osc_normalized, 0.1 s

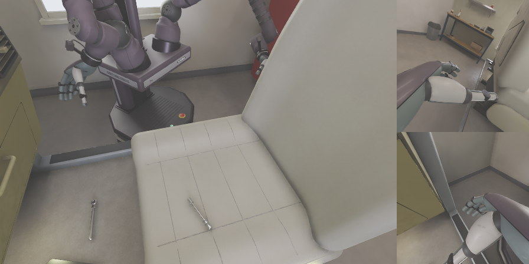R 171 -526 359, 20 -60 -78, -98 -5 -21, 114, tips 15 -24 137, 21 109 141, 4 109 141, -13 110 136, -28 111 118. L 666 103 288, 4 -89 -46, -100 -3 -3, 100, tips 69 -17 136, 23 -132 132, 4 -131 139, -14 -122 134, -29 -112 118. Camera 827 -776 820, -33 59 -74, 85 53 4

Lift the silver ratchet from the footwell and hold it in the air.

[0.000, 0.000, 0.000, 0.000, 0.000, 0.000, -1.00, 0.000, 0.000, 0.000, 0.000, 0.000, 0.000, 0.000, 0.000, 0.000, 0.000, 0.000, 0.000, 0.000, 0.000, 0.000, 0.000, 0.000, 0.000, 0.000, 0.000, 0.000, 0.36, -0.072, -0.110, -0.068, -0.001, 0.009, 0.011, 0.000, -0.039, -0.031, -0.008, -0.037, -0.030, -0.023, -0.034, -0.036]
